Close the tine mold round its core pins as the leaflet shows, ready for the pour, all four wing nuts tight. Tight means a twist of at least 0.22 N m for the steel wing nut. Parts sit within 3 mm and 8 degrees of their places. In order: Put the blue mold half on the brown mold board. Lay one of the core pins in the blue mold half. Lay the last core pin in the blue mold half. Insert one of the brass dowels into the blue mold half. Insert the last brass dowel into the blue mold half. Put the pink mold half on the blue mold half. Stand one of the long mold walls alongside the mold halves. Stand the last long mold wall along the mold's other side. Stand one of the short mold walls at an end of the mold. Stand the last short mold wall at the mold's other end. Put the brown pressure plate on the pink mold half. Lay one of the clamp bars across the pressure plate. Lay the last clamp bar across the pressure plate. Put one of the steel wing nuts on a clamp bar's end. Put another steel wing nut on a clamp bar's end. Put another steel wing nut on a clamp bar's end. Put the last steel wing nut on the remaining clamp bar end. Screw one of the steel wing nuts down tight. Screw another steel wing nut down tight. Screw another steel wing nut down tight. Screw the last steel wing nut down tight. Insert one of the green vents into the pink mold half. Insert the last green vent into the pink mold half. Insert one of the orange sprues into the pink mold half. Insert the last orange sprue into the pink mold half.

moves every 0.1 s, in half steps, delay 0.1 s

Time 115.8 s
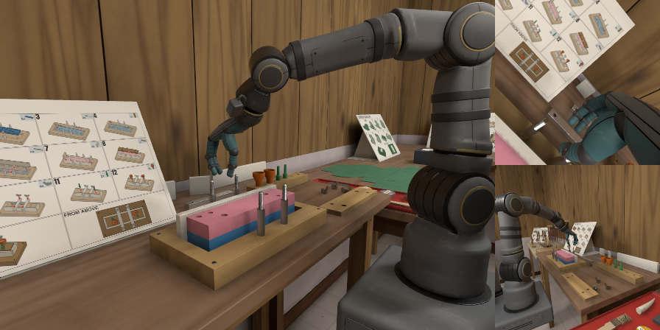C510 R488529398501600500425500567024t513521604i520557605m506558605e586472376

R436508634
R457512642
R487516647
R515514650
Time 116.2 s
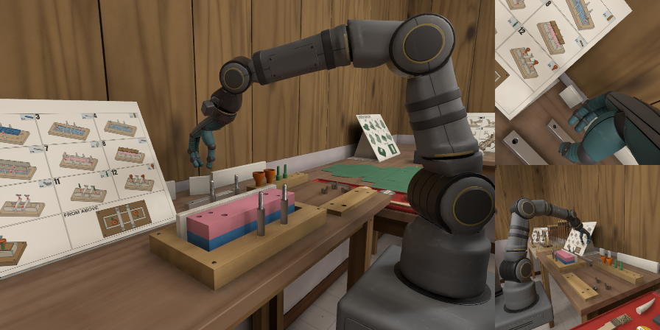C510 R476529420501600500425501567024t513521604i520557605m506558605e570475378

R539514647
R555510644
R564508639
R568506638
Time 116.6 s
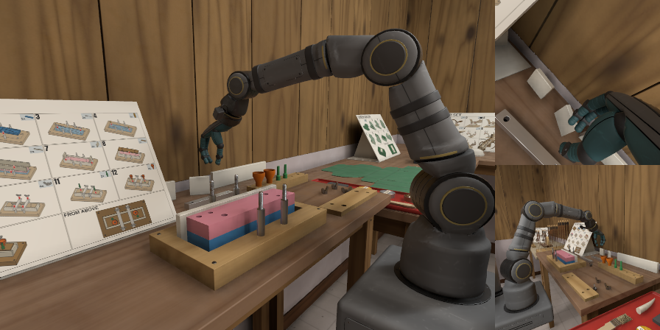C510 R480532445500600500425500567024t513521604i520557605m506558605e565478385

R564504637500502502500
R558502641
R546502643
R536502642
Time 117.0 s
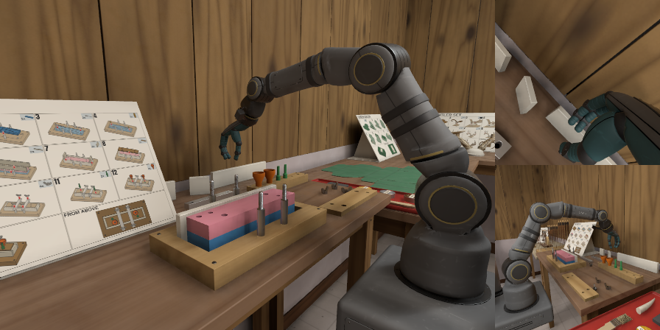C510 R491533469500600500426500567024t513521604i520557605m506558605e564481395

R525510627
R515520604
R507530567
R502536534
